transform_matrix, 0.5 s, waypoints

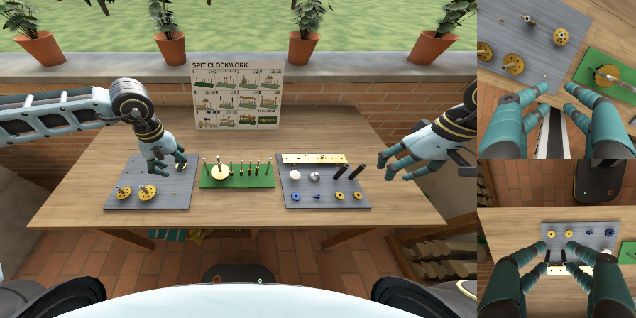R 359 -408 207, 0 0 -100, 0 100 0, 29, tips 19 -22 131, 19 22 131, -19 22 131, -19 -22 131. L 407 204 157, 1 -1 -100, 40 -92 1, 22, tips 19 19 131, 19 -19 131, -19 -19 131, -19 19 131. Base. Head 0 52. Camera 128 -1 552, 61 0 -79, 0 -100 0
right matrix: -1.000 0.000 -0.002 0.359 0.000 1.000 0.003 -0.408 0.002 0.003 -1.000 0.207; gripper: 0.029; thumb: 0.019 -0.022 0.131; index: 0.019 0.022 0.131; middle: -0.019 0.022 0.131; ring: -0.019 -0.022 0.131
left matrix: 0.915 0.403 0.011 0.407 0.403 -0.915 -0.005 0.204 0.008 0.009 -1.000 0.157; gripper: 0.022; thumb: 0.019 0.019 0.131; index: 0.019 -0.019 0.131; middle: -0.019 -0.019 0.131; ring: -0.019 0.019 0.131
base: 0.000 0.000 0.000
head: 0.001 0.907

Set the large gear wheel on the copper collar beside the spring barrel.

right matrix: -1.000 0.000 -0.001 0.358 0.000 1.000 0.000 -0.407 0.001 0.000 -1.000 0.207; thumb: 0.019 -0.023 0.131; index: 0.019 0.023 0.131; middle: -0.019 0.023 0.131; ring: -0.019 -0.023 0.131
left matrix: 0.922 0.386 -0.002 0.369 0.386 -0.922 0.001 0.320 -0.002 -0.002 -1.000 0.108; index: 0.019 -0.019 0.132
